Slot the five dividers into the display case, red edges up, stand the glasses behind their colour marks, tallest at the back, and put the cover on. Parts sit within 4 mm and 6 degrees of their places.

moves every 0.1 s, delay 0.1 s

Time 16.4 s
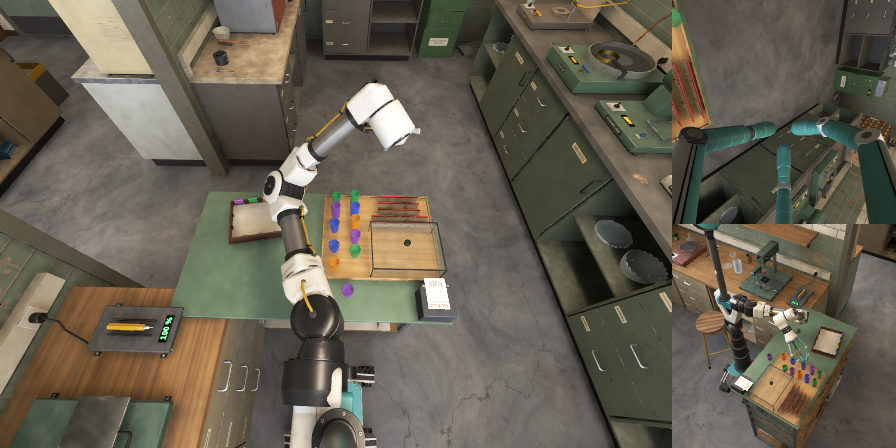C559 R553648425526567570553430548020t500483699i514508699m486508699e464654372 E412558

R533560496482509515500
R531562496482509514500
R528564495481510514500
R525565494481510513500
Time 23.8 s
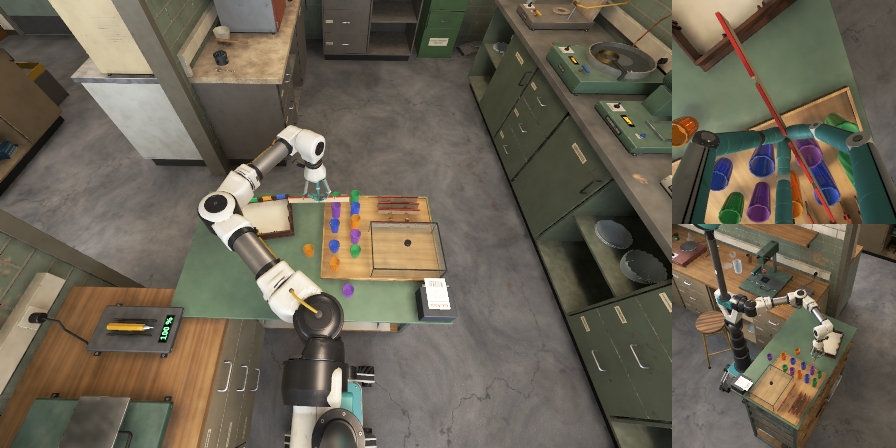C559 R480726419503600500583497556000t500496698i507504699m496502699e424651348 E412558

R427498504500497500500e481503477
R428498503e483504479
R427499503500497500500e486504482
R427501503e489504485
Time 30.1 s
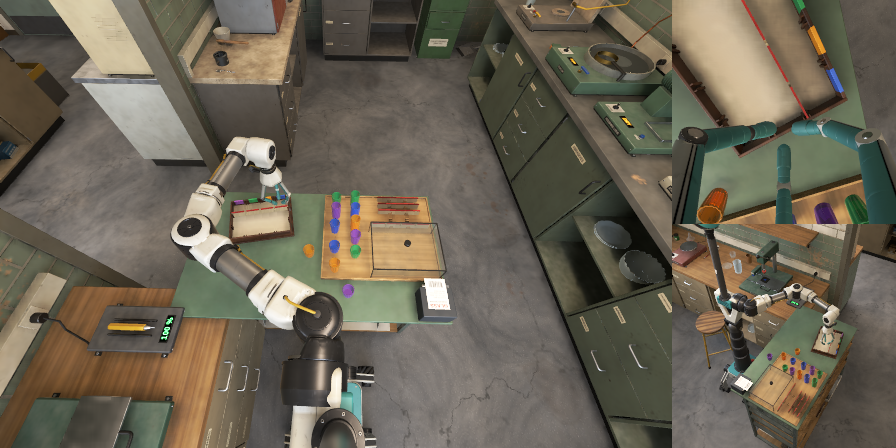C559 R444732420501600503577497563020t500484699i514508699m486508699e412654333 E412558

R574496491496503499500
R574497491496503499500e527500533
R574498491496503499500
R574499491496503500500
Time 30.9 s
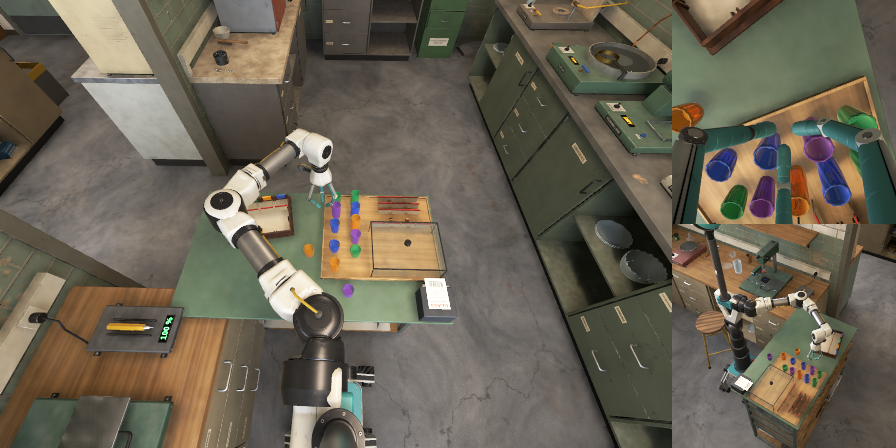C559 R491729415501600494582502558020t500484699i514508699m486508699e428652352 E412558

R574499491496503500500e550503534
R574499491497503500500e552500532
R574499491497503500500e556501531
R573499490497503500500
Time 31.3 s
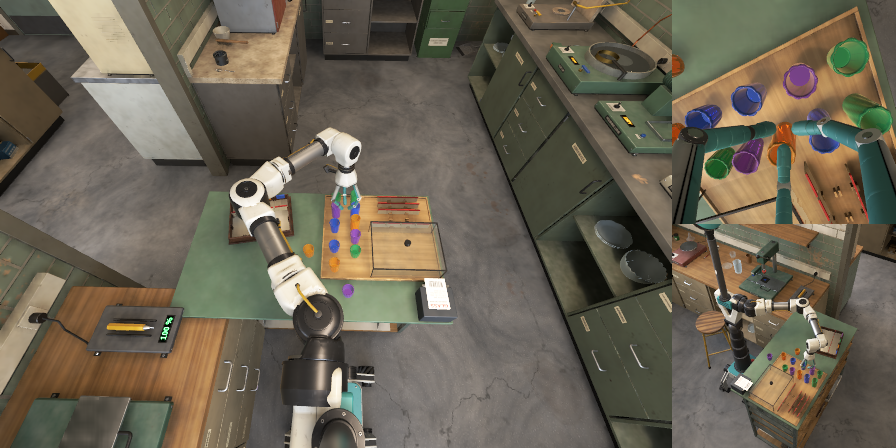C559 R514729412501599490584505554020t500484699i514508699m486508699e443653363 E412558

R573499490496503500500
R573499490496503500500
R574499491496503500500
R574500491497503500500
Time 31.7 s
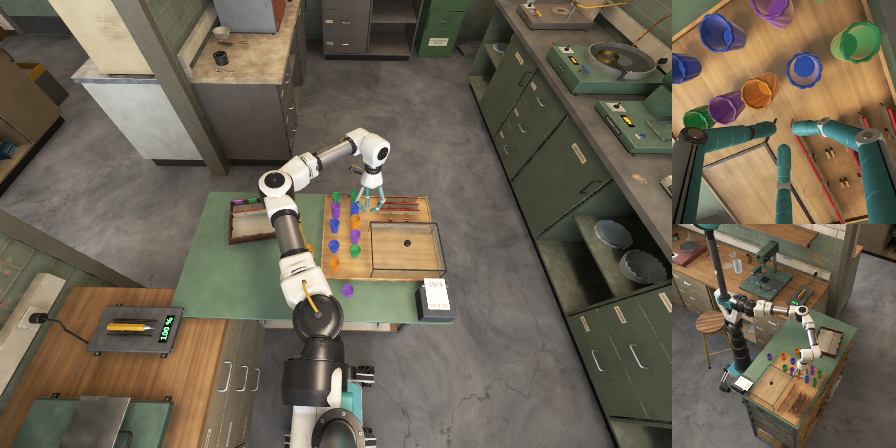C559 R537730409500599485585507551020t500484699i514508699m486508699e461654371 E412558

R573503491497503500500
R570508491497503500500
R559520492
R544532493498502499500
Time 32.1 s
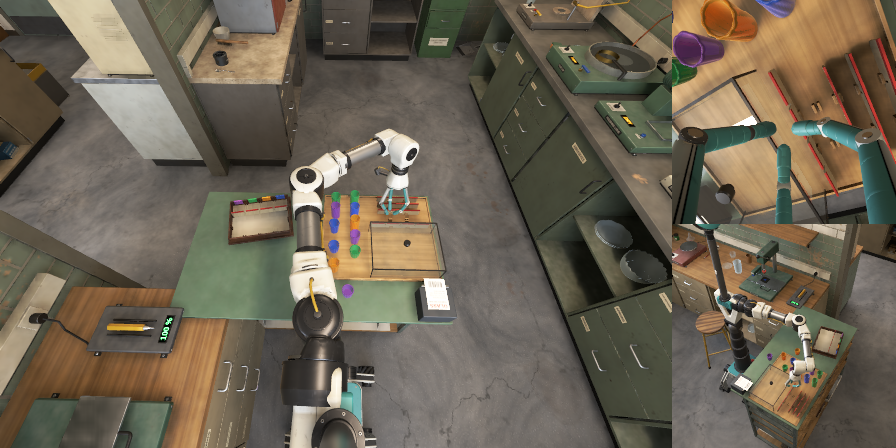C559 R560731406499598481587510548020t500484699i514508699m486508699e482656375 E412558

R525537496
R511534497
R503522499
hold
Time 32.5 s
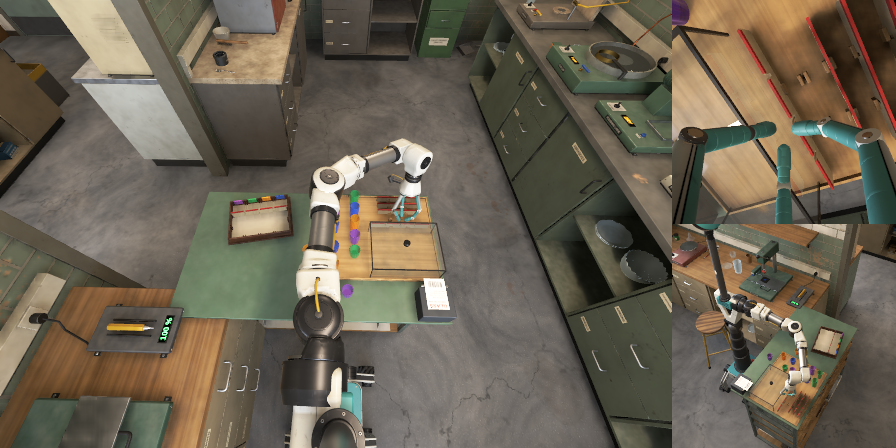C559 R571742404499598479588511546020t500484699i514508699m486508699e494657376 E412558

R499502498
hold
hold
hold
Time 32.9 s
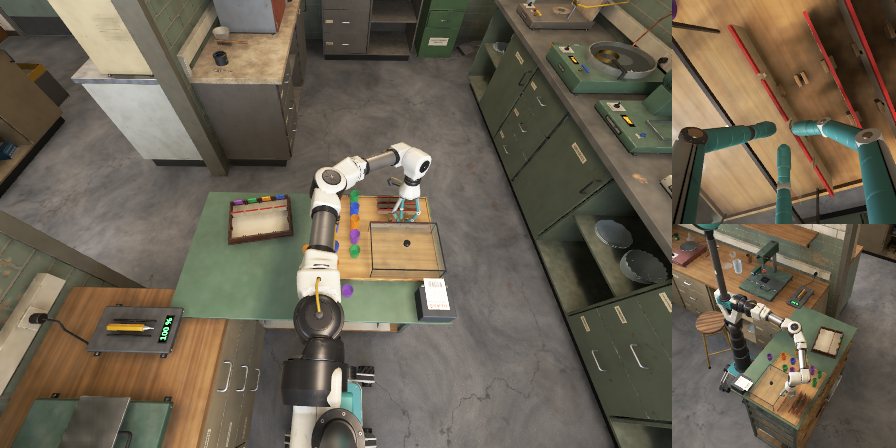C559 R572745404500598479588510546020t500484699i514508699m486508699e494657376 E412558

R499507498
R499516497500500501500t500502500i498499500m502499500
R499522497t500504500i496498500m504498500
R500521498t500504500
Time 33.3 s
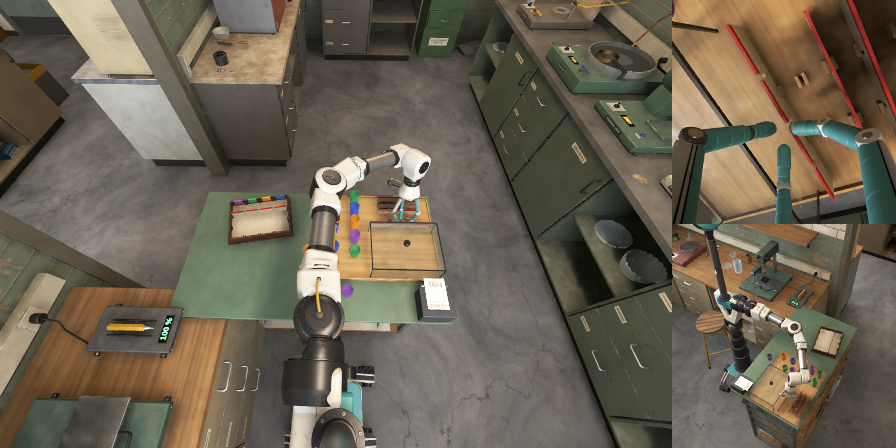C559 R572747404499598479588510546019t500484699i514508699m486508699e495657376 E412558

R499515498t500504500i496498500m504498500
R499509499t500504500i496498500m504498500
Rt500504500i496498500m504498500
Rt500504500i496498500m504498500
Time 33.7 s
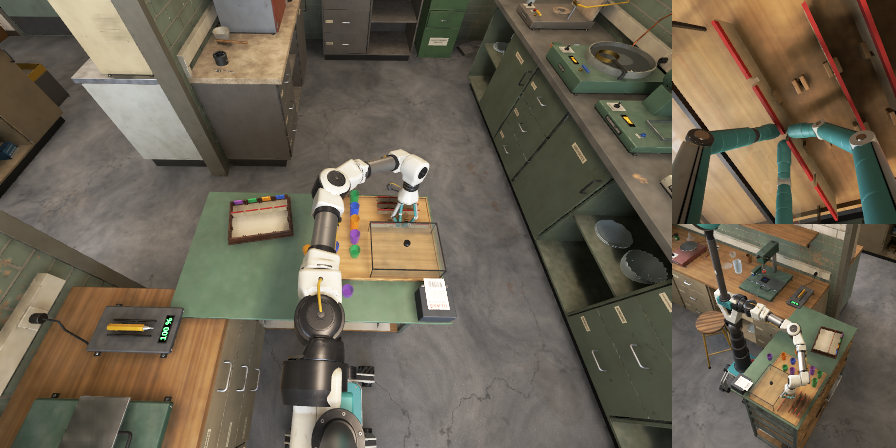C559 R572753404499598479588511546008t500490699i509505699m491505699e496658375 E412558

Rt500505500i501500500m504498500
Rt500505500m504498500
Rt500501499i498499499m501499499
Rt500506497i489494496m508495496
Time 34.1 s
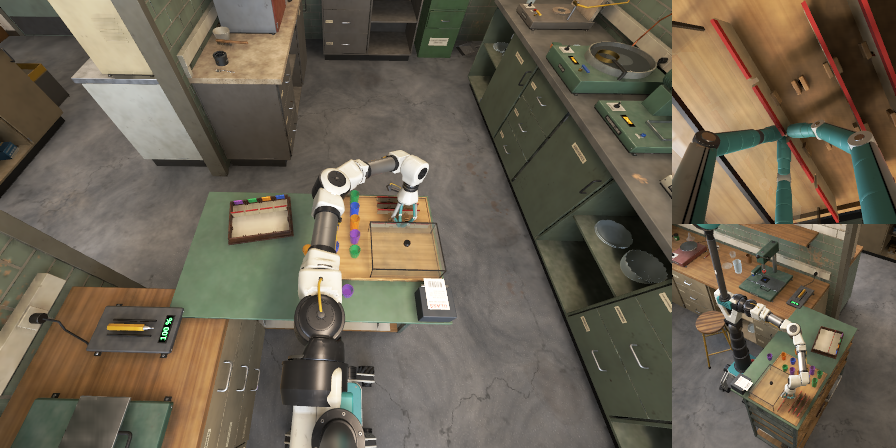C559 R572753404499598479588511546003t500494700i510505700m494503700e497658375 E412558

R499493498t500512494i482490492m516491492
R499482498t500516493i478487490m520488490
R499466498t500515494
R499450497
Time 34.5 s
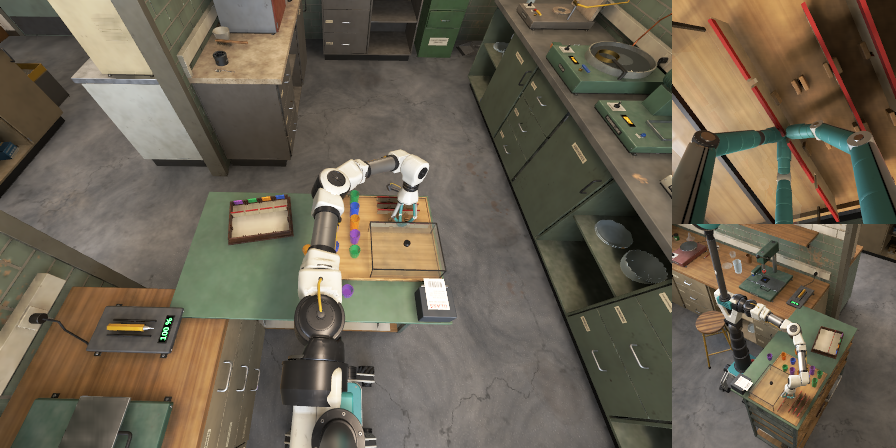C559 R572752404499598479588511546000t500495698i507504699m496503699e496658375 E412558

R494439498m519489491
R485435498
R469441499500499500500
R452453499501498499500
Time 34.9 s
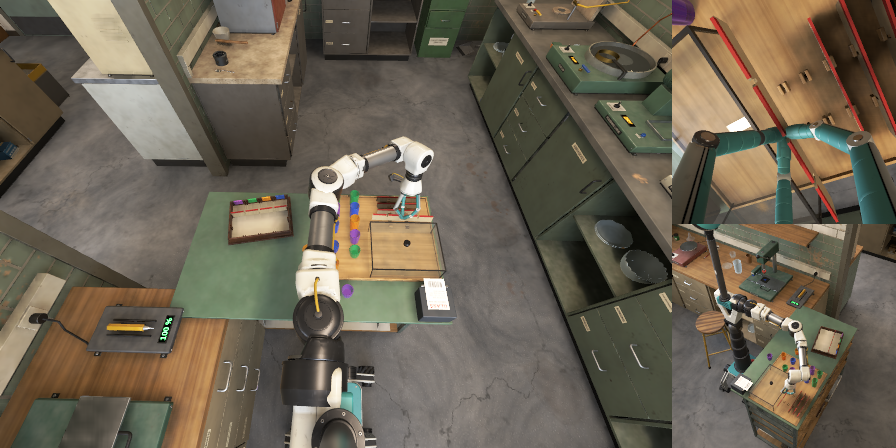C559 R570735404499598479588511546000t500496698i507504699m496502699e491656376 E412558

R437467500
R429479500501498499500
R426488500501498500500
R425493499501498500500
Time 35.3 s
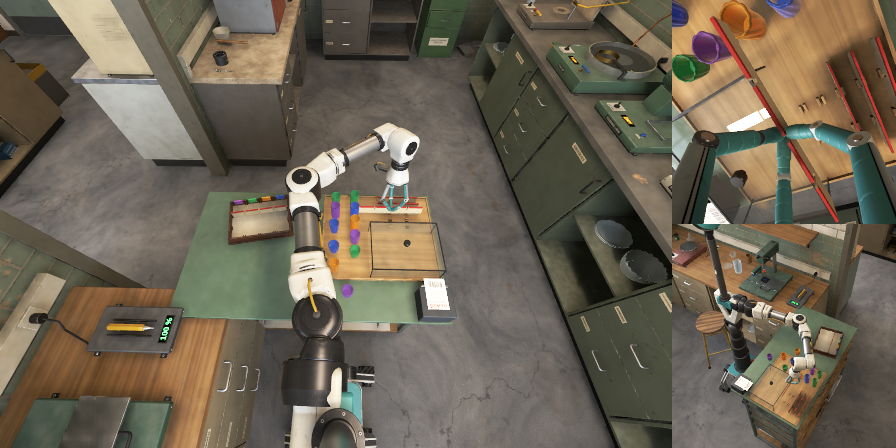C559 R553723404501598481587509548000t500496698i507504699m496502699e474656374 E412558

R425496499501498500500
R425498499501497500500
R425499499501497499500
R425499499
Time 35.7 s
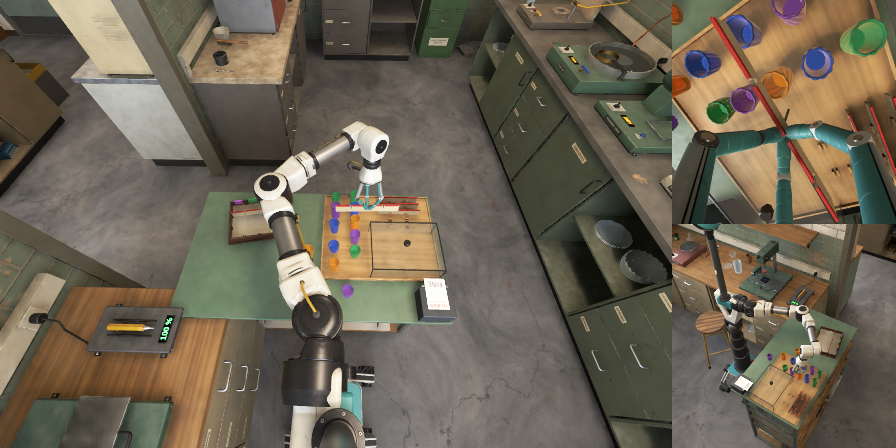C559 R530721405502598482586507551000t500496698i507504699m496502699e453656368 E412558

R425499500501498500500
R426499500501498500500
R426499500501497500500
R427498499501498500500
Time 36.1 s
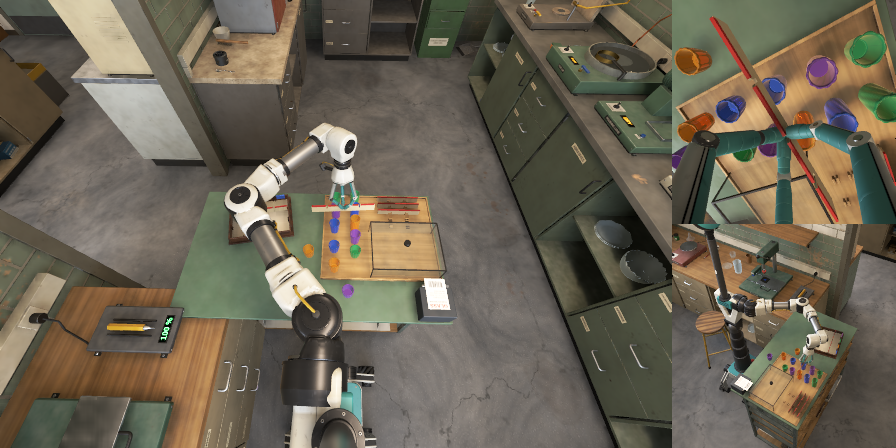C559 R505721406503599484584506553000t500496698i507504699m496502699e435656358 E412558

R426498499501498500500
R427498500502498500500e467499467
R427499500502497500500e470498468
R426499500e473498468
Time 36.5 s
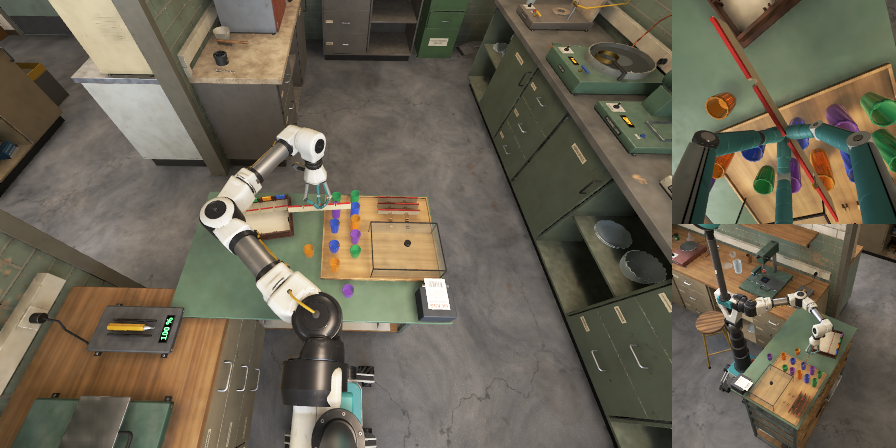C559 R481721406505599485583505555000t500496698i507504699m496502699e422657346 E412558

R426500500501498500500e477499471
R426500500501498500500e480501472
R427504500502497500500e483501476
R427506499502497500500
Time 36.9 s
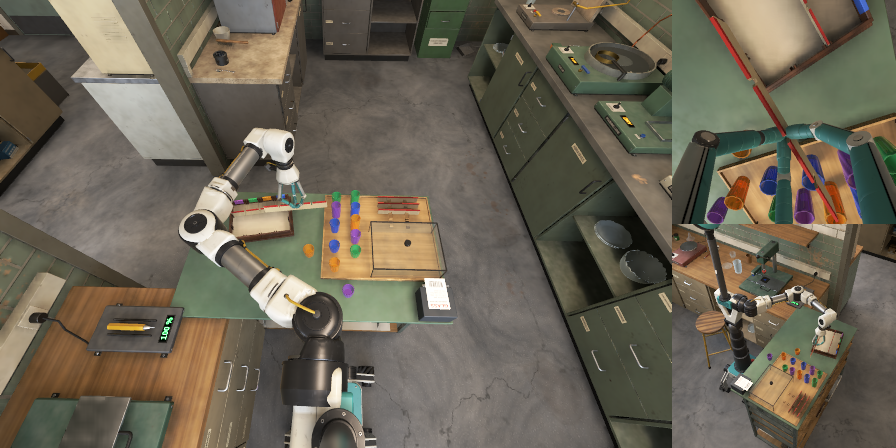C559 R457721407506599487582503558000t500496698i507504699m496502699e413656336 E412558

R428512499502497500500
R430517499
R436526499502498500500
R445534499502498500500
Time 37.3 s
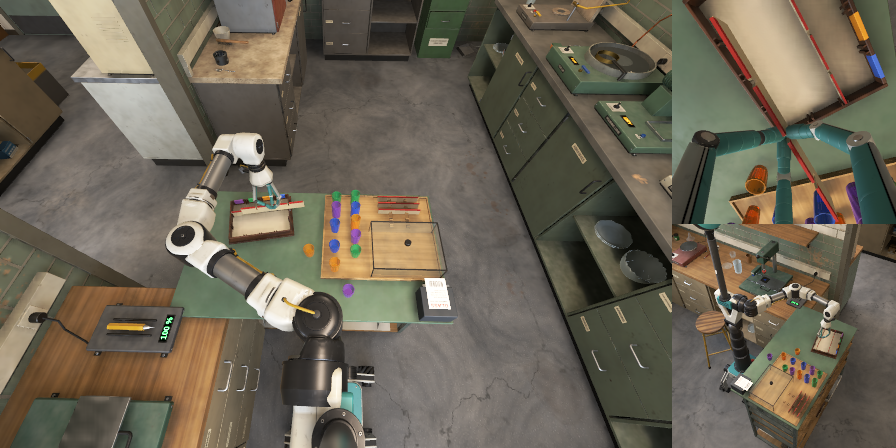C559 R434724408507599489580501560000t500496698i507504699m496502699e408657328 E412558

R459538499e500520498
R474537499e502517501
R488528499
R496517499500499501500
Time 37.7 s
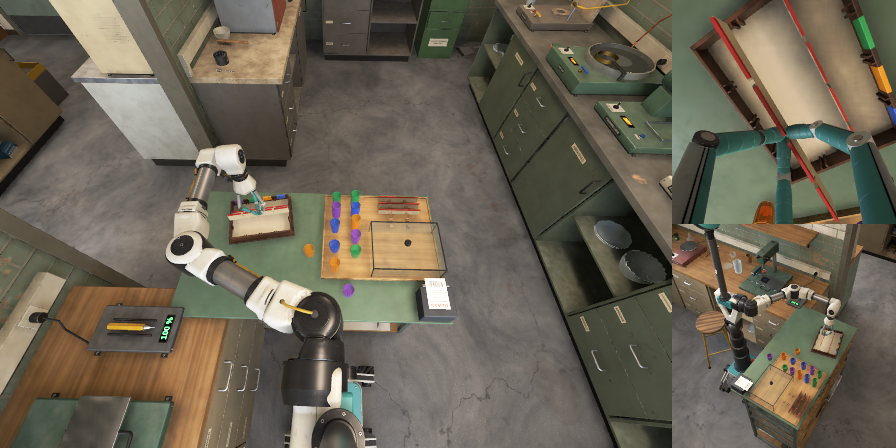C559 R419737408508599490579500562000t500496698i507504699m496502699e407663324 E412558

hold
hold
hold
hold
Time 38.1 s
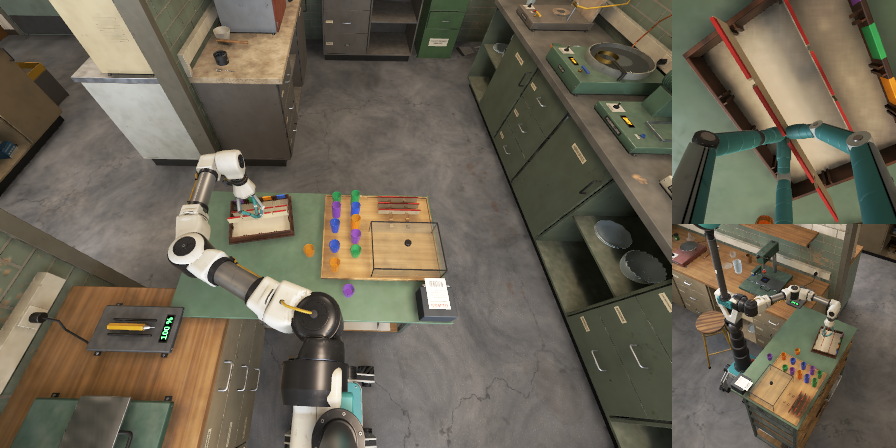C559 R417741408507599490578500562000t500496698i507504699m496502699e407664324 E412558

hold
R502498499
R503498499
hold
R503498499
hold
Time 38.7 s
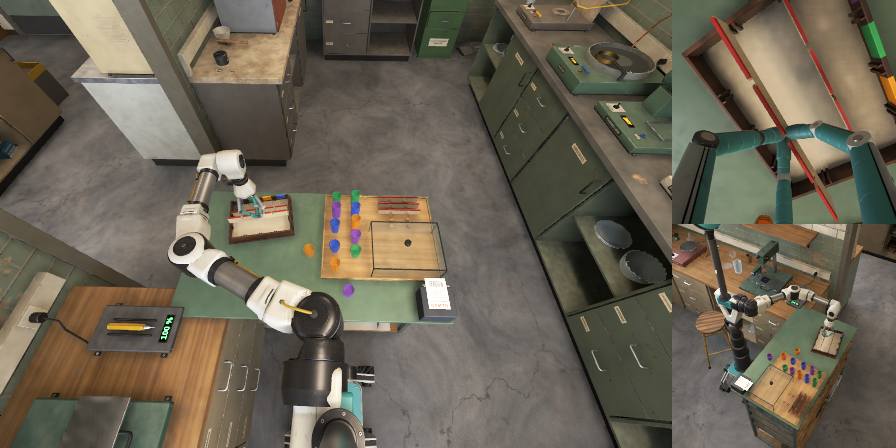C559 R417741408507599490578500562000t500496698i507504699m496502699e407664325 E412558

hold
hold
R501498497503500500500
R500498495507499500500
R499499494509498500500
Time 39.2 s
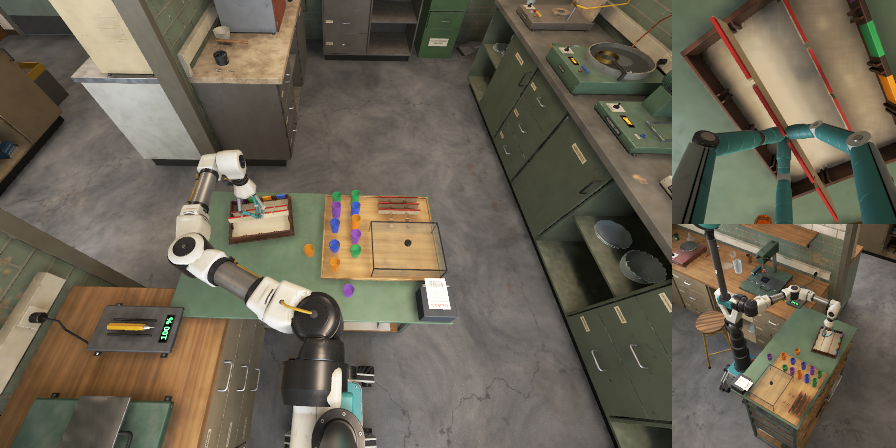C559 R418741408507599491578500562000t500496698i507504699m496502699e407664324 E412558

R500501494
R501503497504499500500
R501506499
R501507499
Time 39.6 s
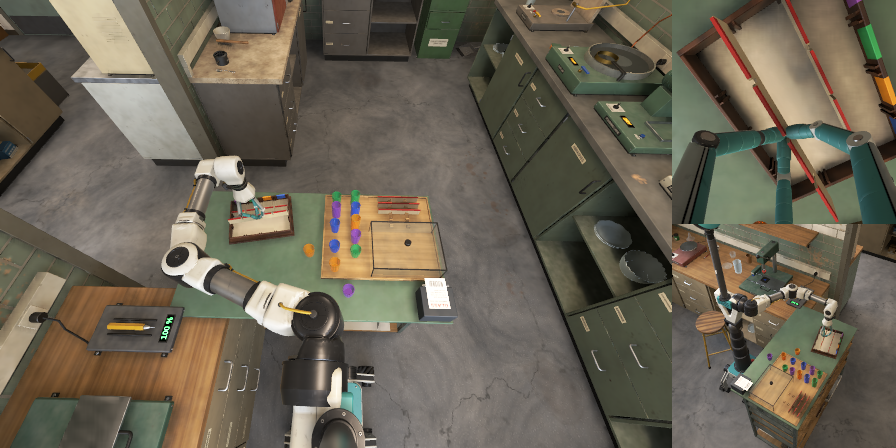C559 R418742408507600499577495563000t500496698i507504699m496502699e404666318 E412558

R500506499
R500505498
R500505498
R499506498
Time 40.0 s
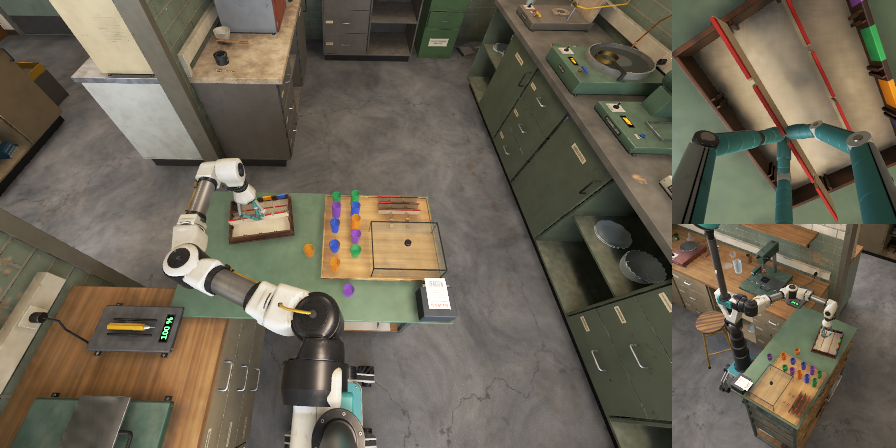C559 R417744408507600499577495563000t500496698i507504699m496502699e404668318 E412558

R499506499
R500506499
R501506499
R501506498
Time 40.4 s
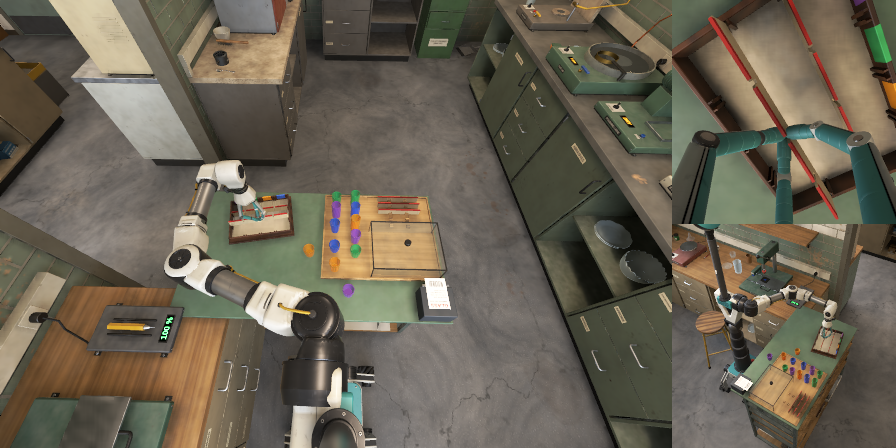C559 R417747408508600499577495563000t500496698i507504699m496503699e404669318 E412558

R501506498500500501500
R502506498500500502500
R503506499500500503500
R503506499500500504500
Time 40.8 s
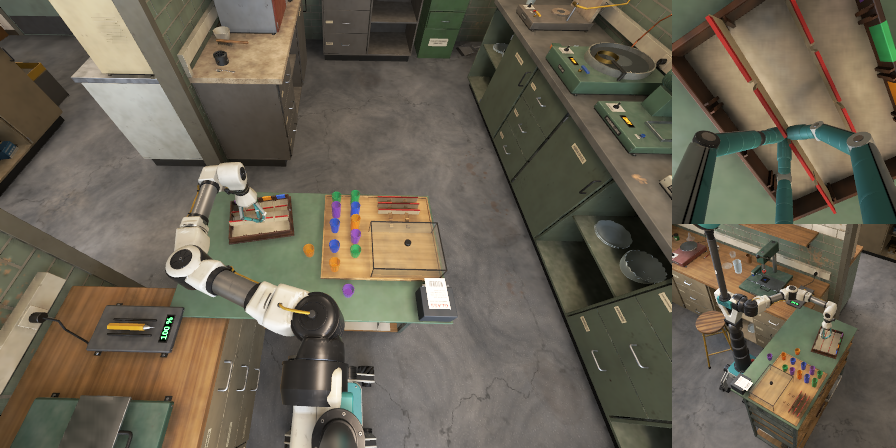C559 R417749408506600499577496563000t500496698i507505699m496503699e404670318 E412558

R502506499500500504500
R502506499500500504500
R502506499
R502506499
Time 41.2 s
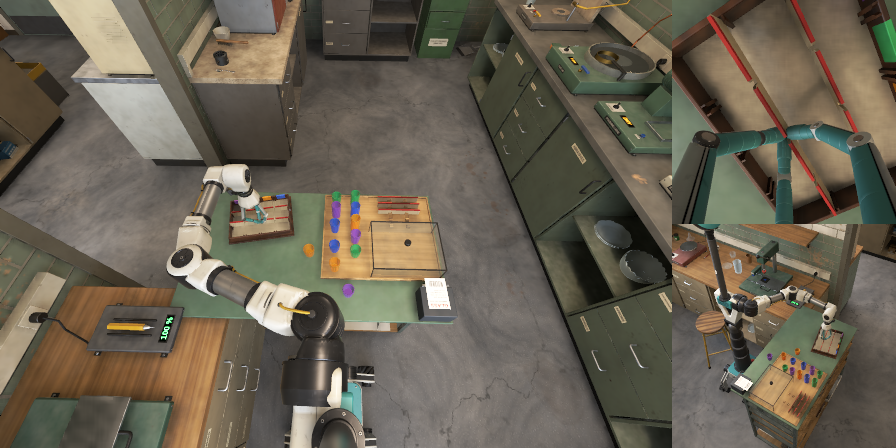C559 R417752408502600499577499563000t500496698i507505699m496503699e405670319 E412558

R502505499
hold
hold
hold
R501499499t500508497i487492495m512493495
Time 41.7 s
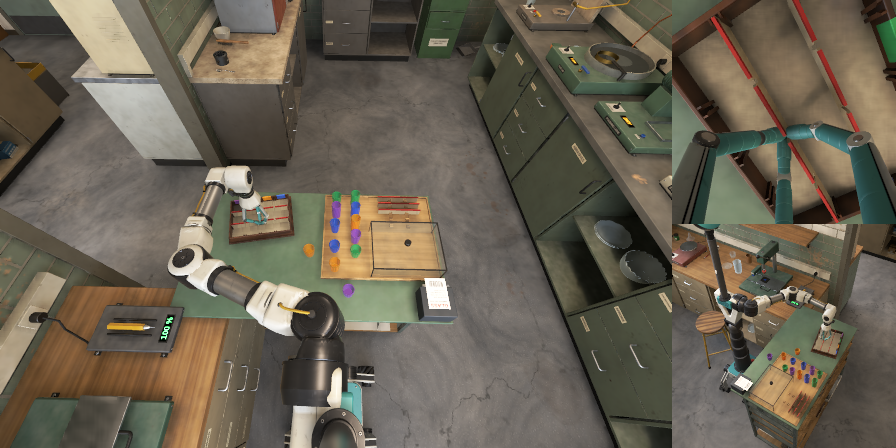C559 R417753408501600499577500564000t500496698i507504699m496503699e405671319 E412558

R501498499t500501499i498499499m502499499
R501497499t500499500i501500500m499500500
R501495499t500499500i501501500m499501500
R501490499t500499500i501501500m499501500
R502482499t500498500i501501500m498501500
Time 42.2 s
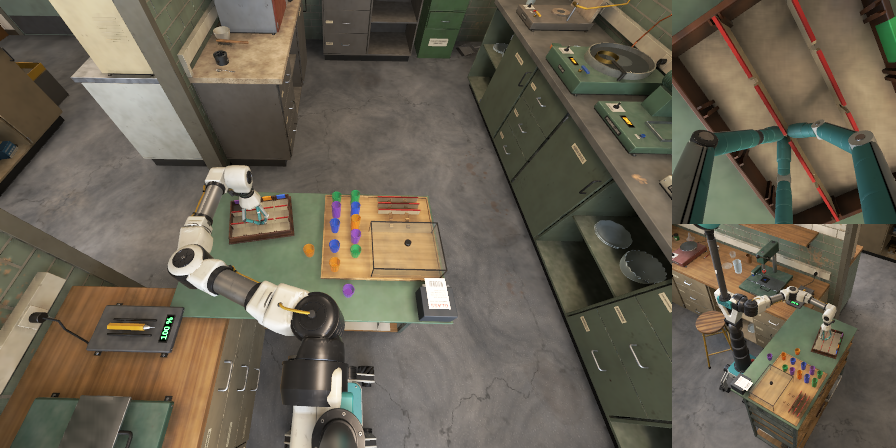C559 R417753408501600499577500563004t500494698i509506700m494503699e405671319 E412558

R507469499t500493500i506503499m493504500e501483508
R515458500500501500500t500492501i505503500m493504500
R531453501500502500500i503502500
R547455503t500497501
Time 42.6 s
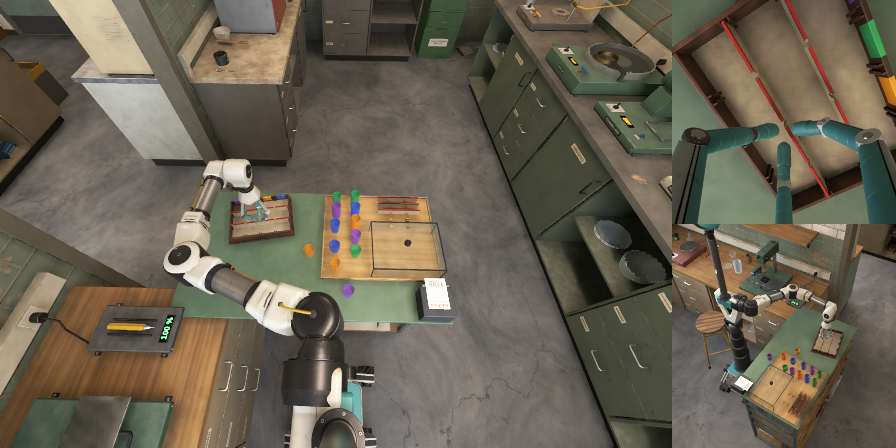C559 R420744408501600499578500563017t500486699i514508699m487507699e405667319 E412558

R560463504500502500500
R568471505500502501500t500499500
R572480506500503500500m499500500e518492534
R575486506500503500500e520493535
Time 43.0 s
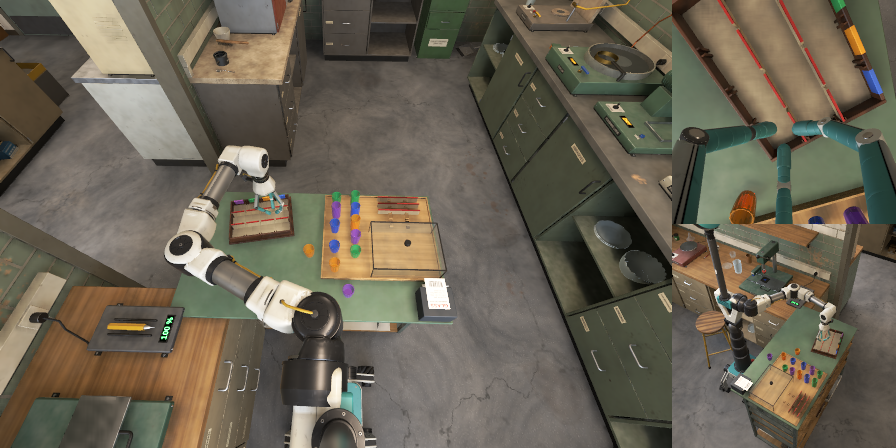C559 R438733410501600499579500561019t500484699i514509699m486508699e406661324 E412558

R575492506500503500500
R576495506
R576497506500502500500
R576498506500502500500
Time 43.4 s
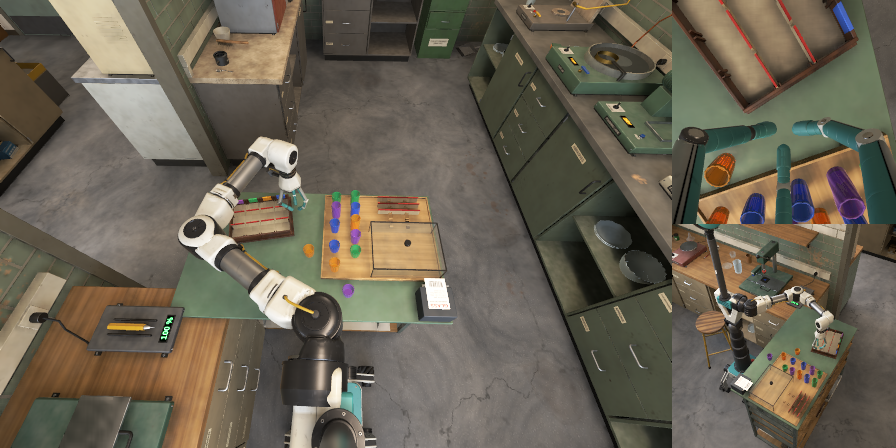C559 R462730412500600499581500559020t500484699i514509699m486508699e413659335 E412558

R577498505500503500500
R576498505500503500500
R576498505501503500500
R576498506
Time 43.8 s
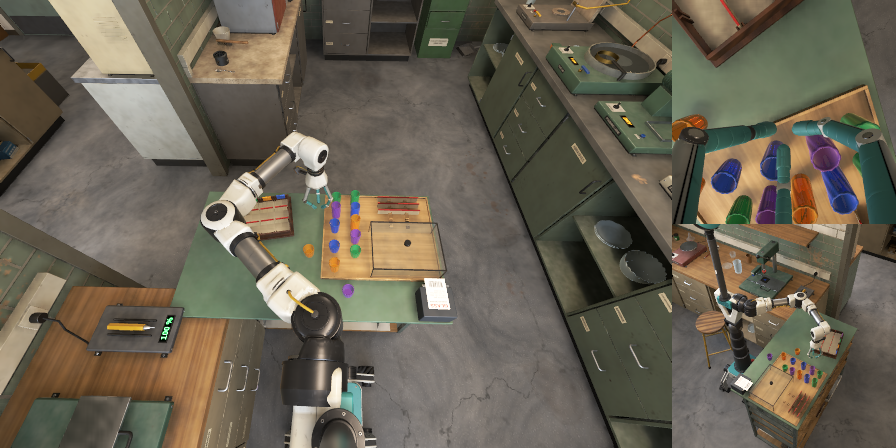C559 R486730414500600499583501556020t500484699i514509699m486508699e423660348 E412558

R576498506501502499500
R576498506500503499500e554498538
R576499506
R576499505501503500500
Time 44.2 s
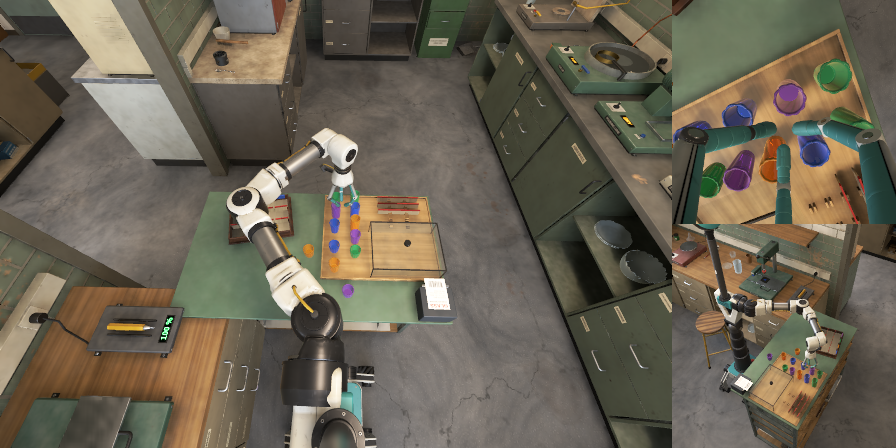C559 R510730417500600499584500554020t500484699i514509699m486508699e438660359 E412558

R576499505501503500500
R576499505
R576500506501502500500
R576502506501502500500
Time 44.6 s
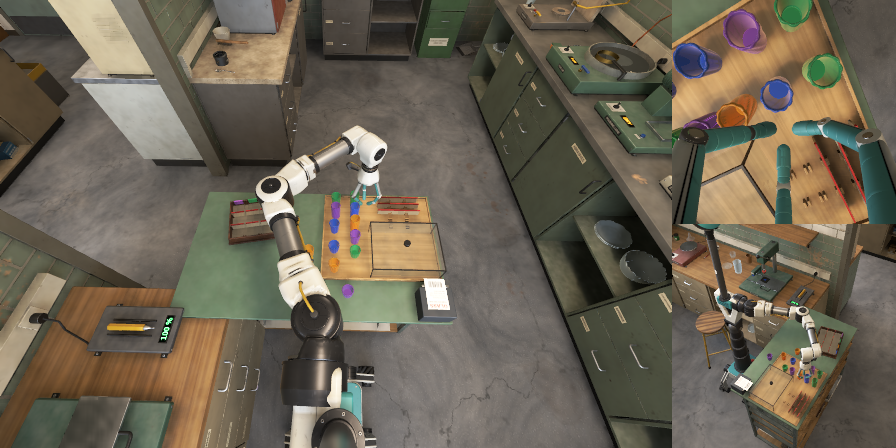C559 R534730419500600499586501552020t500484699i514509699m486508699e456659369 E412558

R575507506501503500500
R573512505
R567521504501503500500
R558528504
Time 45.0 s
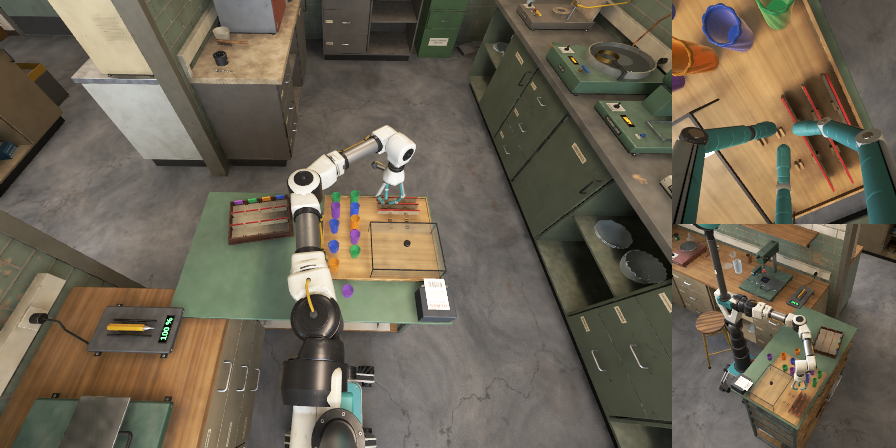C559 R558733421499600499587501549020t500484699i514509699m486508699e478658375 E412558

R540532502501502499500
R523530501
R509520500
hold
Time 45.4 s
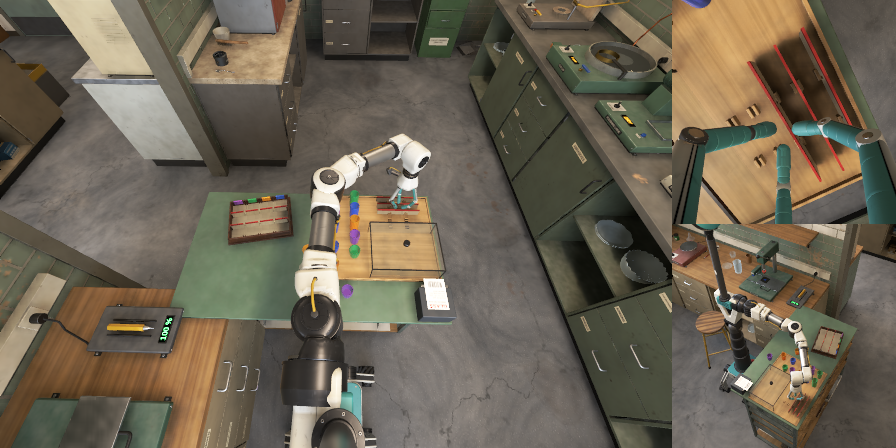C559 R571743422499600500588501547020t500484699i514509699m486508699e494657375 E412558

R500502498
hold
hold
hold
hold
